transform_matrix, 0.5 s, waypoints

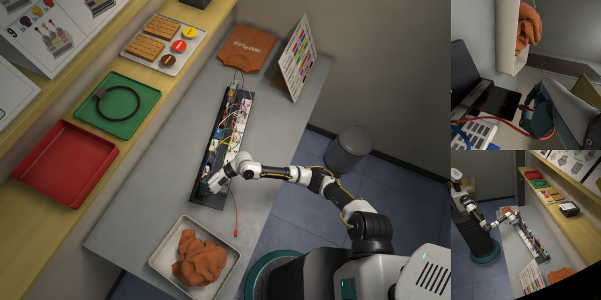R 561 -391 165, 85 -15 -51, 19 98 2, 2, tips 16 34 107, 18 57 109, 7 45 63, -10 43 56, -22 42 51. Base. Camera 437 31 1352, 2 -45 -89, -100 -9 2
matrix: -0.500 0.186 0.846 0.561 0.116 0.982 -0.148 -0.391 -0.858 0.024 -0.513 0.165; gripper: 0.002; thumb: 0.016 0.034 0.107; index: 0.018 0.057 0.109; middle: 0.007 0.045 0.063; ring: -0.010 0.043 0.056; little: -0.022 0.042 0.051
base: 0.000 0.000 0.000

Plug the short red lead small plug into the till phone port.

matrix: -0.501 0.186 0.845 0.561 0.115 0.982 -0.148 -0.391 -0.858 0.023 -0.513 0.164; gripper: 0.000; thumb: 0.019 0.045 0.102; index: 0.020 0.047 0.103; little: -0.021 0.042 0.051
